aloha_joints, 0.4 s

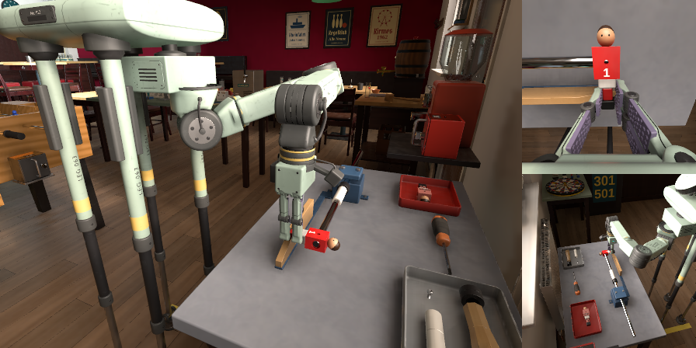R joints -43 106 81 130 72 86 -86, 547 -149 858, 0 0 -100, -3 -100 0, 19. Torso joints 592. Base. Camera 700 -638 1177, -39 85 -36, 91 41 -1
[-0.752, 1.851, 1.411, 2.275, 1.252, 1.508, -1.502, 0.16, 0.592, 0.000, 0.000, 0.000]

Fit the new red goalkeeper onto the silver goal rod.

[-0.988, 1.817, 1.372, 2.344, 1.252, 1.540, -1.343, 0.00, 0.592, 0.000, 0.000, 0.000]
